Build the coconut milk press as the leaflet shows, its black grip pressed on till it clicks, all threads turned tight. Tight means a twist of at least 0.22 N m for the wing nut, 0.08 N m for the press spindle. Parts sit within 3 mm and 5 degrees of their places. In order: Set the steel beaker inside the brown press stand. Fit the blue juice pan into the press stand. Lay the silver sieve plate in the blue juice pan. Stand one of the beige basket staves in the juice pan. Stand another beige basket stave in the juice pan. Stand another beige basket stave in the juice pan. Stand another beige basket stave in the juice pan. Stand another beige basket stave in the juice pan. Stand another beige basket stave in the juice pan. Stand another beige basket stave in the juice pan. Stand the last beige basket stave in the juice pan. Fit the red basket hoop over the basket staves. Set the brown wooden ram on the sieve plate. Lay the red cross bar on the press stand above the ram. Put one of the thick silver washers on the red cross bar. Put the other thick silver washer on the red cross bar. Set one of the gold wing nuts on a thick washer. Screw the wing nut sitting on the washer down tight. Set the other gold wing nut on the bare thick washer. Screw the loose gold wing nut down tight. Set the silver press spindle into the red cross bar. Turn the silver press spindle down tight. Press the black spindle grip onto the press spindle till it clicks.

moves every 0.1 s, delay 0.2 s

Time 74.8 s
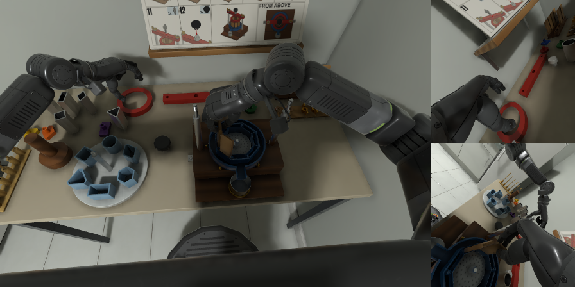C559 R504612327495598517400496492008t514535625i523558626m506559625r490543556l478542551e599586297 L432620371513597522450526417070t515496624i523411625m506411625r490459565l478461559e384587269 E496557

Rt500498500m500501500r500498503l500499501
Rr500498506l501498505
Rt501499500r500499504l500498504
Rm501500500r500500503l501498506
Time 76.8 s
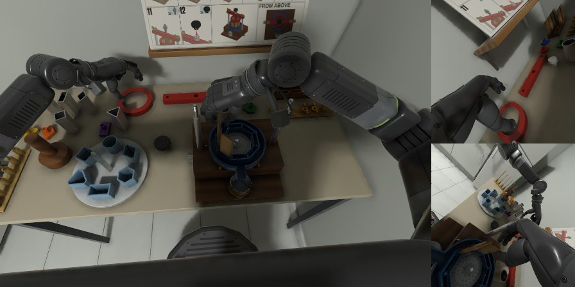C559 R504606328496598517400495500017t515531625i523563626m507563625r490540566l478539560e599584298 L432620371513597522450526417070t515496624i523411625m506411625r490459565l478461559e384587269 E496557

R520510539498519500500
R525515544498520499500
R528520546498521499500
R530525545498521499500
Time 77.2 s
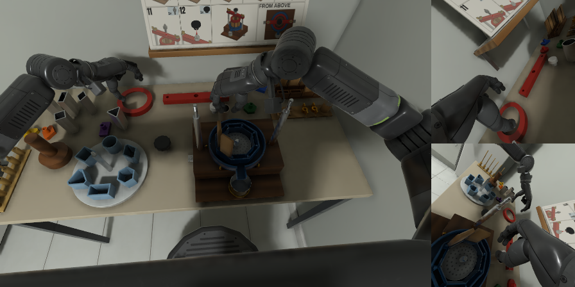C559 R510609341500599514403496525017t515531625i523563626m507563625r490540566l478539560e600584297 L432620371513597522450525417070t515496624i523411625m506411625r490459565l478461559e384587269 E496557

R532527542498520499500
R535529539498520500500
R538529537498520500500
R541530534497520500500
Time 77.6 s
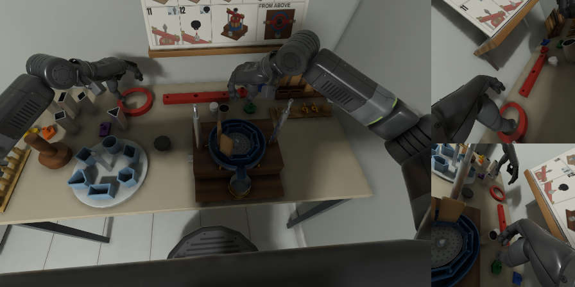C559 R522619359505599510414499551017t515531625i523563626m507563625r490540566l478539560e601586296 L432620371513597522450526417070t515496624i523411625m506411625r490459565l478461559e384587269 E496557

R543528532497520500500
R546525529497520501500
R547520528497520501500
R547513526497519501500
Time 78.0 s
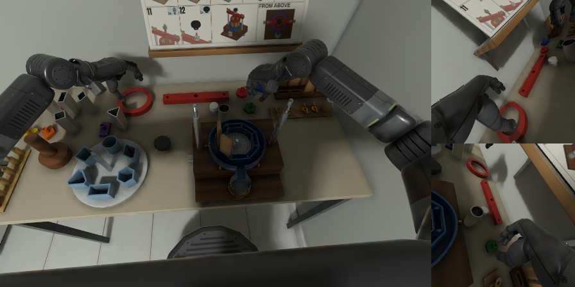C559 R538631372506600503431502572017t515531625i523563626m507563625r490540566l478539560e602588294 L432620370513597522450525417070t515496624i523411625m506411625r490459565l478461559e384587269 E496557

R544507523498517500500
R541499522499516500500
R541493522499515501500e502489505
R543487523499515501500
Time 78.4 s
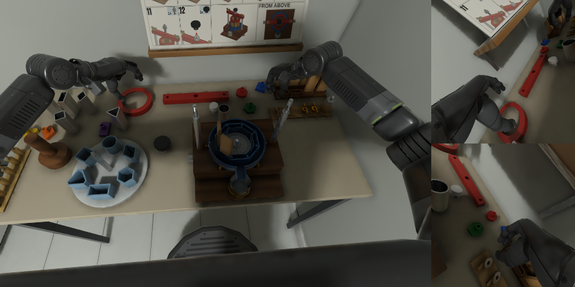C559 R556636382505600498451504587017t515531625i523563626m507563625r490540566l478539560e602588293 L432620370513597522450525417070t515496624i523411625m506411625r490459565l478461559e384587269 E496557

R546482523500516501500
R546479521501516501500
R545478519502515501500
R542480514503513501500
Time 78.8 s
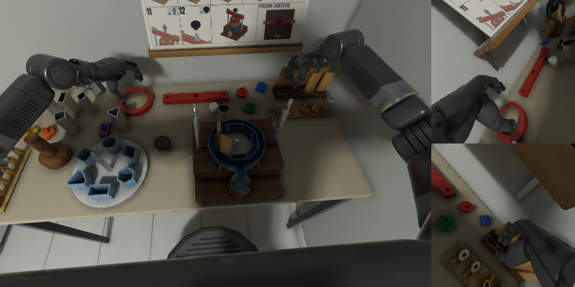C559 R573631391502600496470504595017t515531625i523563626m507563625r490540566l478539560e603584295 L432620370513597522450525417070t515496624i523411625m506411625r490459565l478461559e384587269 E496557

R538483511503511501500
R530487506503508501500
R520491504502506500500
R510496501
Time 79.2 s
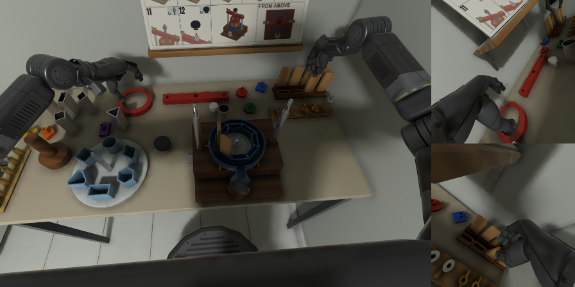C559 R589624397500600499487501599017t515531625i523563626m507563625r490540566l478539560e604579297 L432620370513597522450525417070t515496624i523411625m506411625r490459565l478461559e383587269 E496557

hold
hold
hold
hold
hold
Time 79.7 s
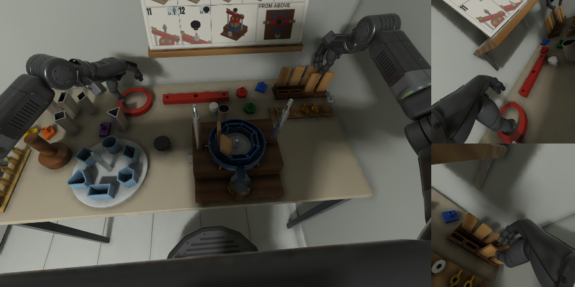C559 R593623398500600500491500600017t515531625i523563626m507563625r490540566l478539560e605578296 L432620370513597522450525417070t515496624i523411625m506411625r490459565l478461559e384587269 E496557

R499498498
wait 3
R500506499500501500500
R500513498
R499516498500501500500
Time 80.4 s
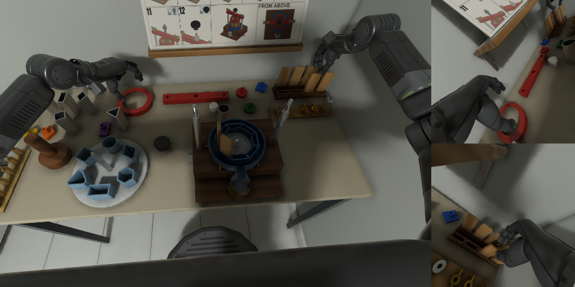C559 R593623398500600500491500600017t515531625i523563626m507563625r490540566l478539560e605578296 L432620370513597522450525417070t515496624i523411625m506411625r490459565l478461559e383587269 E496557

R499512498
R499506499
R500502499500501500500
R500499499
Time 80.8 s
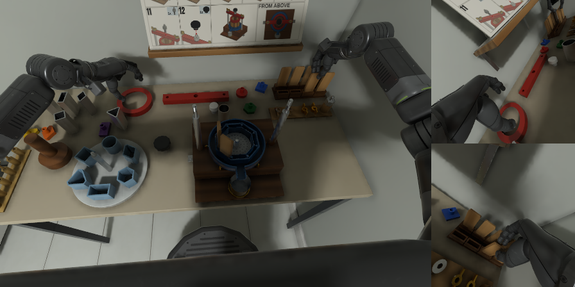C559 R593628398500600500492500600017t515531625i523563626m507563625r490540566l478539560e604581296 L432620370513597522450525417070t515496624i523411625m506411625r490459565l478461559e383587269 E496557

Rt500504500i500496500m500497500
Rt500506500i500494500m500495500
Rt500506500i500494500m500495500
Rt500506500i500494500m500494500
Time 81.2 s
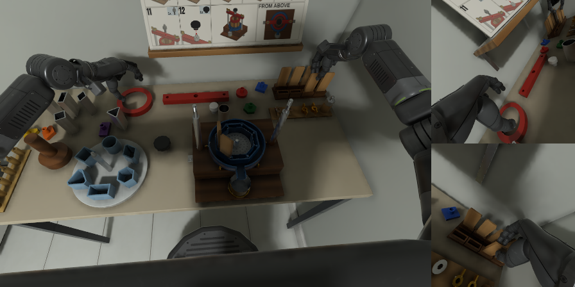C559 R593629398500600500493500600016t515531625i523562626m507562625r490540566l478539560e604581296 L432620370513597522450525417070t515496624i523411625m506411625r490459565l478461559e384587269 E496557

Rt500501500i500494500m500494500
Rt500504499i500497499m500498499
Rt501511496i499496497m499497497r500501499l500500498
Rt502519493i498494497m499495496r500500497l501500497
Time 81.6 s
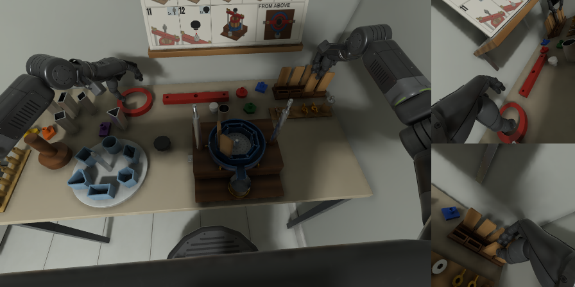C559 R593629398500600500493500600006t515535625i524556626m507557626r490540566l478539560e604581296 L432620370513597522450525417070t515496624i523411625m506411625r490459565l478461559e384587269 E496557

Rt502520492i498492496m499493496
Rt502517494i498491497r500500497l501501497
Ri498490496m500492496r500500497
Rl500500498
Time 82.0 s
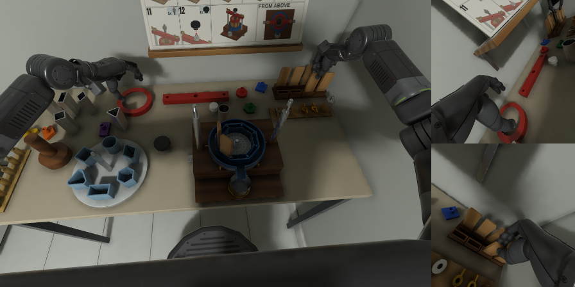C559 R593629397500600500493500600004t515538624i524556626m506557625r490540563l479539557e604581296 L432620370513597522450525417070t515496624i523411625m506411625r490459565l478461559e383587269 E496557

Rr500500497l500500498
hold
Rr500501497l500501498
Re495507500
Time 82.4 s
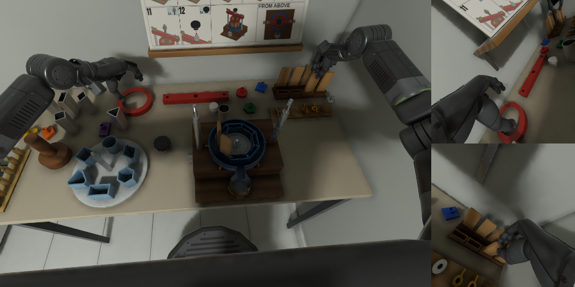C559 R593629397500600500493500600004t515537624i523556625m507557625r490540560l479540554e604581296 L432620370513597522450525417070t515496624i523411625m506411625r490459565l478461559e383587269 E496557

Re491514500
Rr500501498l500501498e487517501
Re486516501
Re485515502
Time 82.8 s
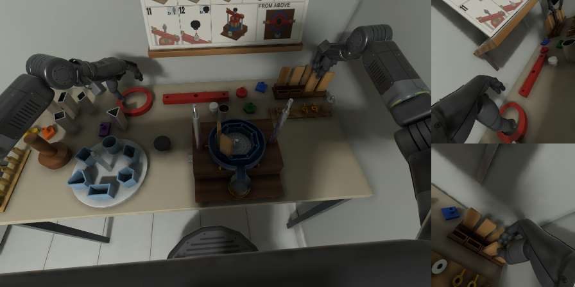C559 R593629397500600500493500600004t515537624i523556625m507557625r490541558l479541552e603583296 L432620370513597522450525417070t515496624i523411625m506411625r490459565l478461559e383587269 E496557

Rr499502499e484515502
Re483513503
Re482512503
hold
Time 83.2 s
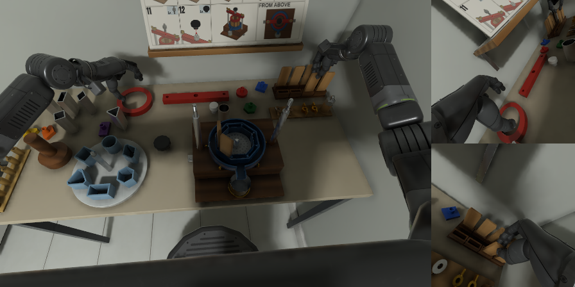C559 R593629397500600500493500600004t515537624i523556625m507557625r490543556l478541551e597589296 L432620370513597522450525417070t515496624i523411625m506411625r490459565l478461559e383587269 E496557

hold
hold
R501490500
R500482500
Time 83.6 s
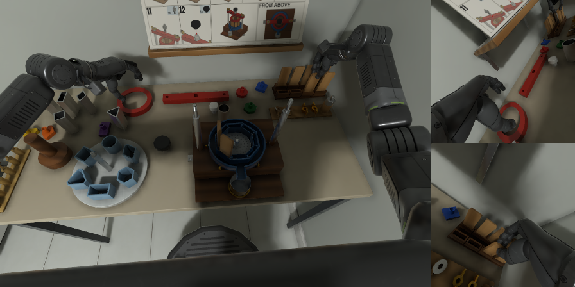C559 R593629397500600500493500600004t515537624i523556625m507557625r490543556l478541551e593593297 L432620370513597522450525417070t515496624i523411625m506411625r490459565l478461559e384587269 E496557

R499472499500499500500
R497467495500498500500
R492463488498495500500
R486461480497493500500
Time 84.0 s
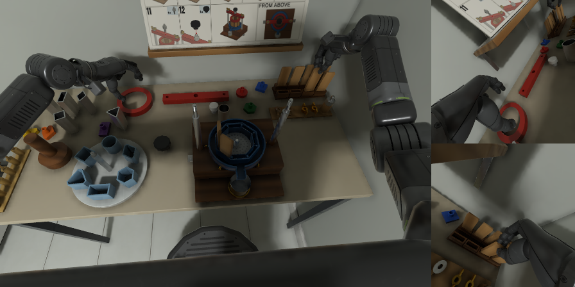C559 R593622397500600500492500600004t515537624i523556625m507557625r490543556l478541551e594591297 L432620370513597522450525417070t515496624i523411625m506411625r490459565l478461559e383587269 E496557

R480461471496491500500
R476463465496491500500
R471466462496490501500
R468469462497490501500
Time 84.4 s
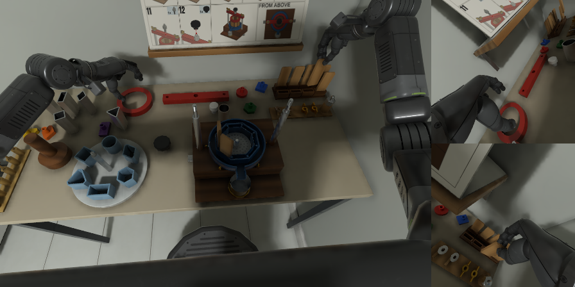C559 R587607389501600496482504598004t515537624i523556625m507557625r490543556l478541551e597589297 L432620370513597522450525417070t515496624i523411625m506411625r490459565l478461559e383587269 E496557

R464475463497490501500
R463480466498490501500
R460484468499490502500e492508500
R459488469499490502500e489510500
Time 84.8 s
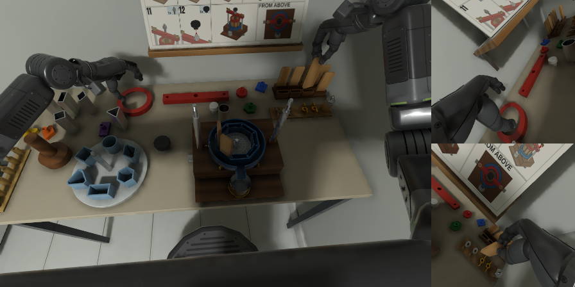C559 R574596375501600493470507595004t515537624i523556625m507557625r490543556l478541551e599590294 L432620370513597522450525417070t515496624i523411625m506411625r490459565l478461559e383587269 E496557

R456492469500489503500e490510499
R454495468500488503500e499506497
R452500465501488503500e500508495
R455503463502488503500e498510493
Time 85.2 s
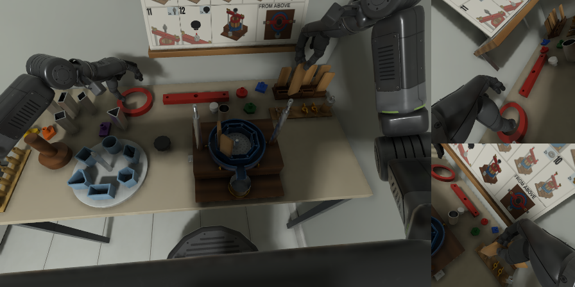C559 R558592363499600494456505590004t515537624i523556625m507557625r490543556l478541551e596594294 L432620371513597522450525417070t515496624i523411625m506411625r490459565l478461559e384587269 E496557

R457505461503487503500e502509490
R460507458502487503500e504509489
R467508454502487502500t503517494m499492497
R472508450501487502500
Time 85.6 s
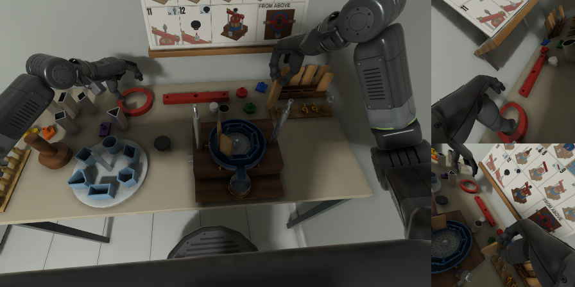C559 R540594349497600497442501581004t515537624i523556625m507557625r490543556l478541551e596597291 L432620371513597522450526417070t515496624i523411625m506411625r490459565l478461559e384587269 E496557

R479508450500488500500
R484509452499490498500e512500489
R490509460498492497500e514496491
R495510470497494498500e510498492
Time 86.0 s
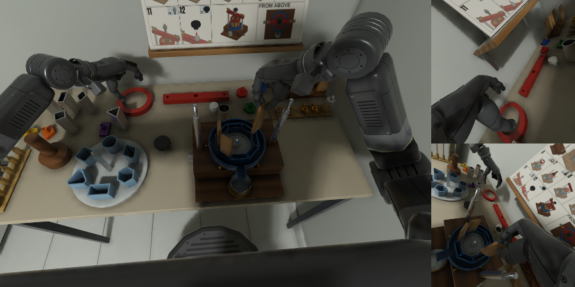C559 R530597330497600497429499570004t515537624i523556625m507557625r490543556l478541551e598601286 L432620371513597522450525417070t515496624i523411625m506411625r490459565l478461559e384587269 E496557

R497512482498496499500
R499512491499498499500
R500508497
hold
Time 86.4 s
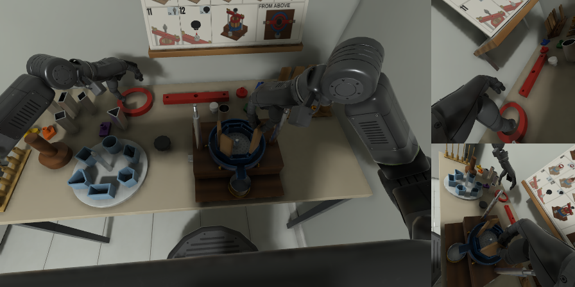C559 R527602319500600495424503565004t515537624i523556625m507557625r490543556l478541551e601601283 L432620371513597522450525417070t515496624i523411625m506411625r490459565l478461559e384587269 E496557

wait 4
R501499500
hold
R501499500
hold
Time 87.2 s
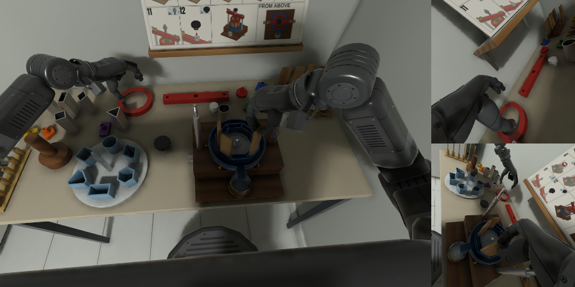C559 R527603319500600495424504565004t515537624i523556625m507557625r490543556l478541551e602602281 L432620371513597522450526417070t515496624i523411625m506411625r490459565l478461559e384587269 E496557

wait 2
R501500499501500500500
R501500499502500501500
R501500499502501501500
R501500499502501501500
R500500499502500500500i499491497
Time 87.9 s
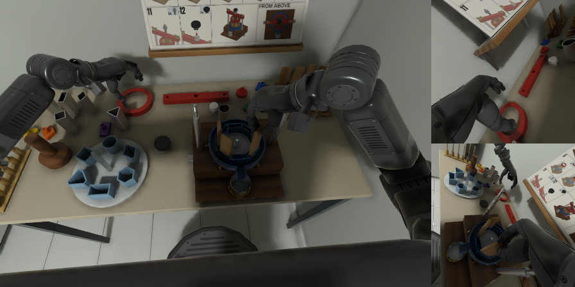C559 R528604319500600496424502565004t515537624i523556625m507557625r490543556l478541551e602602281 L432620371513597522450525417070t515496624i523411625m506411625r490459565l478461559e384587269 E496557

R500500499502500500500
R500500499502500500500
R500500499502501500500
R501500499502501500500
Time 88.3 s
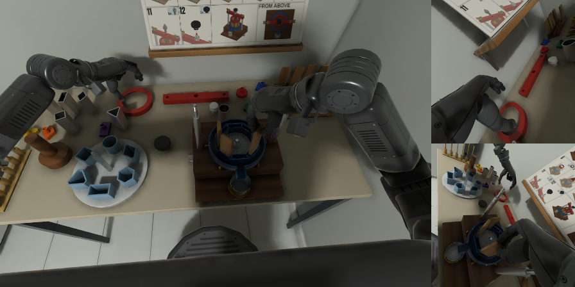C559 R528604319499600499424500565004t515537624i524556626m507557625r490543556l478541551e603603280 L432620371513597522450525417070t515496624i523411625m506411625r490459565l478461559e384587269 E496557

R501502499502500501500
R501504499
R500505499
R500504499
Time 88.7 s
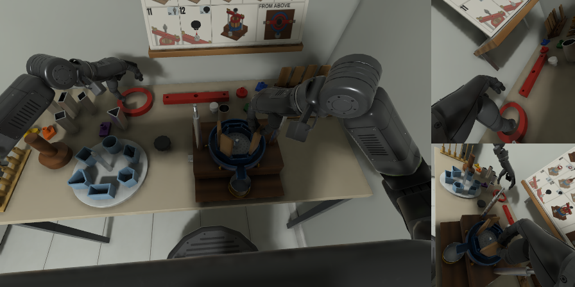C559 R528605319499600501425498566004t515537624i525556626m507557625r490543556l478541551e604603278 L432620371513597522450526417070t515496624i523411625m506411625r490459565l478461559e384587269 E496557

R500505499
R500505499
R501505499
R501505499
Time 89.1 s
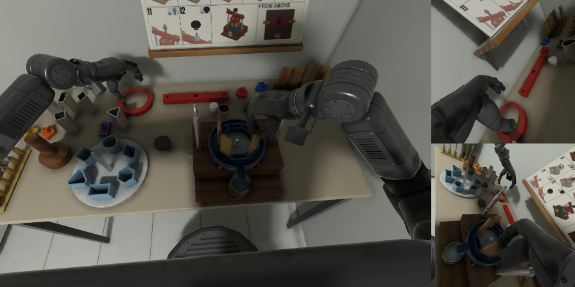C559 R527607319499600501424498566004t515537624i525556626m507557625r490543556l478541551e604604276 L432620371513597522450526417070t515496624i523411625m506411625r490459565l478461559e384587269 E496557

R501505500
R500505500
R500505499
R500505499
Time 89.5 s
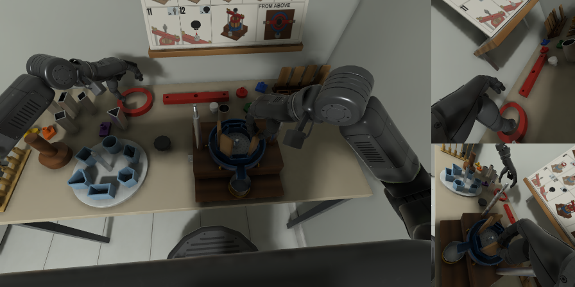C559 R528609320499600501425498566004t515537624i525556626m507557625r490543556l478541551e605605275 L432620371513597522450526417070t515496624i523411625m506411625r490459565l478461559e384587269 E496557

R501505499
R501505499
R501504499
R501499499
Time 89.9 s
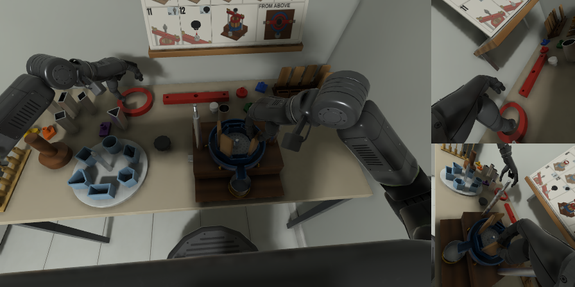C559 R528612319499600501424498565004t515537624i525556626m507557625r490543556l478541551e605606273 L432620371513597522450526417070t515496624i523411625m506411625r490459565l478461559e384587269 E496557

hold
R500499500
hold
hold
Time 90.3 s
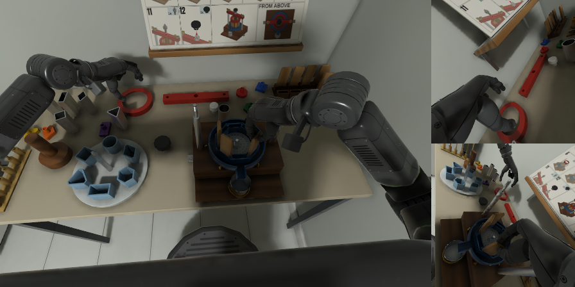C559 R528612319499600502424498566004t516537624i525556626m507557625r490543556l478541551e605606273 L432620371513597522450526417070t515496624i523411625m506411625r490459565l478461559e384587269 E496557

hold
Rt501513495i498493497m499494497
Rt500504499i499498499m500498499
Rt500499500i500501500m500501500
Rt500499500i500502500
Rt500498500i500502500m500502500
Rt500498500i500502500m500503500
Rt500497500i500503500m500503500
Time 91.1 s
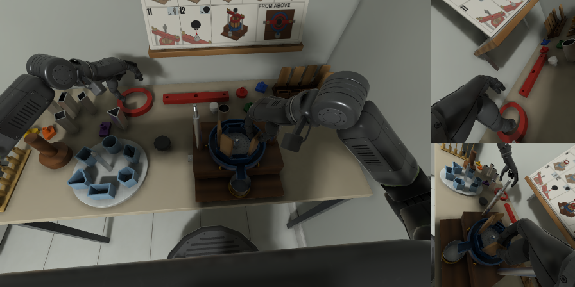C559 R527612319499600501424498566008t515535625i524558626m507558625r490543556l478541551e605606273 L432620371513597522450526417070t515496624i523411625m506411625r490459565l478461559e384587269 E496557

Rt500498500i500503500r500499502l500499501
Rr501496503l501497503
Rr500499505l501498505
Rm499500500r500499504
Ri499500500r500501505
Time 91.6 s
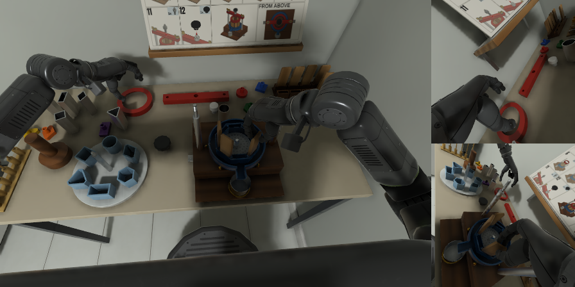C559 R527612319499600501424498566014t515533625i524561626m507561625r490542557l478540552e605606273 L432620371513597522450526417070t515496624i523411625m506411625r490459565l478461559e384587269 E496557

Rr500499505l500501503
hold
Rr500500502l500500502
Rr500500501l500500502
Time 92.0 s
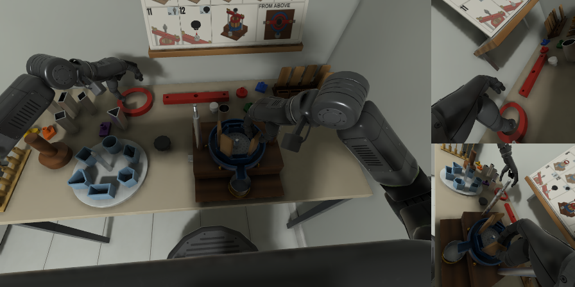C559 R527612319499600501424498566014t515532625i524561626m506561626r490541563l479539556e605606273 L432620371513597522450526417070t515496624i523411625m506411625r490459565l478461559e384587269 E496557

R501495499
R501487499l500500501
R501482502500502499500t500498500i500502500m500502500
R500483506500504498500
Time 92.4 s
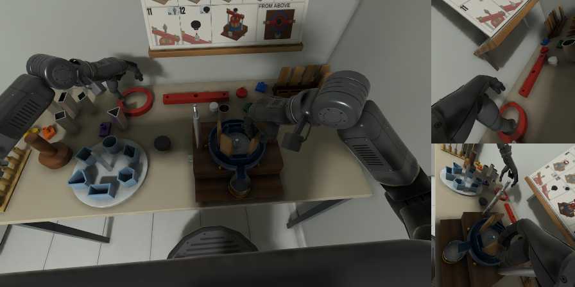C559 R528611319499600501425498566014t515532625i523561626m506561626r490540566l478540559e605606273 L432620371513597522450526417070t515496624i523411625m506411625r490459565l478461559e384587269 E496557

R501489516500507497500
R503496529500509496500
R507504541501510495500
R511510548501511495500
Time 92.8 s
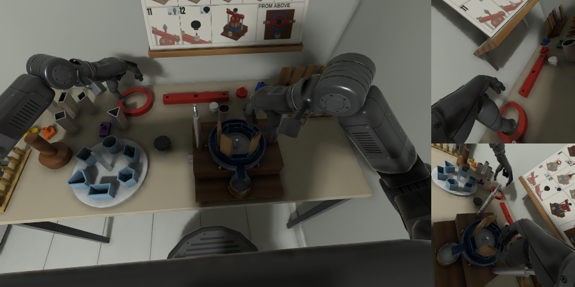C559 R528605324502600501429500570018t515531625i523563626m506563626r490540566l478540559e603603279 L432620371513597522450526417070t515496624i523411625m506411625r490459565l478461559e384587269 E496557

R516515550502511495500
R520518547502511496500
R523520543503510496500
R526522540503510496500
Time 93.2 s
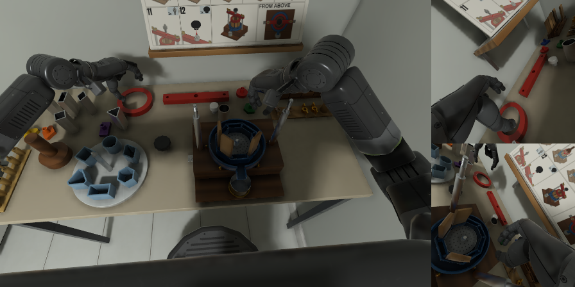C559 R533610343509600501440504580018t515531625i523563626m506563626r490540566l478540559e599601285 L432620371513597522450525417070t515496624i523411625m506411625r490459565l478461559e384587269 E496557

R530523539503511495500
R533523538502511496500
R536521538502510496500
R537519535503509496500
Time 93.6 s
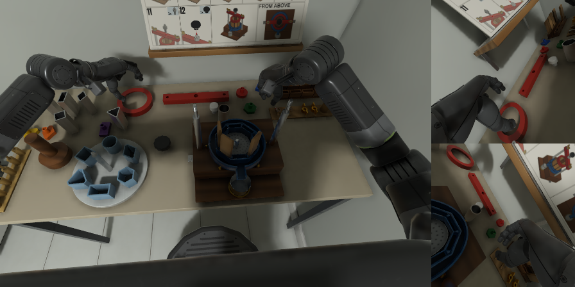C559 R544619359515599502453505588018t515531625i523563626m506563626r490540566l478540559e599601286 L432620371513597522450526417070t515496624i523411625m506411625r490459565l478461559e384587269 E496557

R540515534503509495500
R542512533503509495500
R545508533503509495500
R547505531503509495500
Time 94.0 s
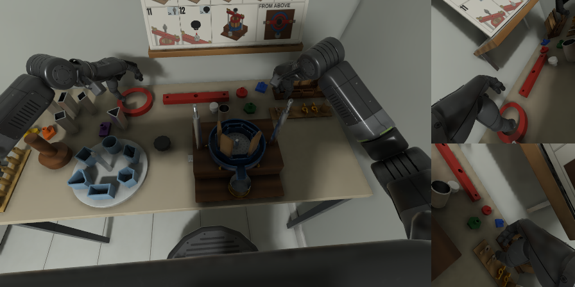C559 R559626373521598502465505593018t515531625i523563626m506563626r490540566l478540559e599600287 L432620371513597522450526417070t515496624i523411625m506411625r490459565l478461559e384587269 E496557

R550500531503509496500
R551495529503509496500
R551492527503508496500
R551489525503508495500
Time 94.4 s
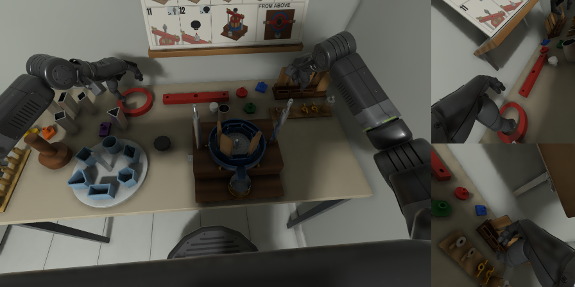C559 R577628386527596502476504597018t515531625i523563626m506563626r490540566l478540559e599596290 L432620371513597522450525417070t515496624i523411625m506411625r490459565l478461559e384587269 E496557

R548489521503507496500
R542490517503506497500
R533492512502504498500
R524493508502503498500
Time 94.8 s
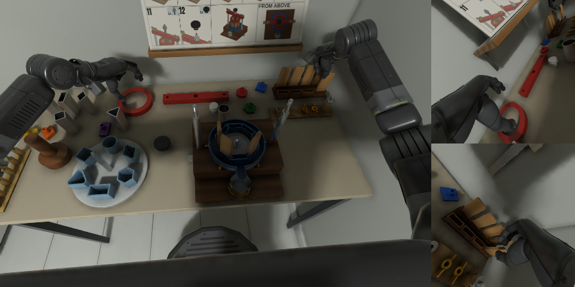C559 R597625396532595502487502599018t515531625i523563626m506563626r490540566l478540559e599590294 L432620370513597522450525417070t515496624i523411625m506411625r490459565l478461559e384587269 E496557

R514495504
R506498501501501499500
hold
hold
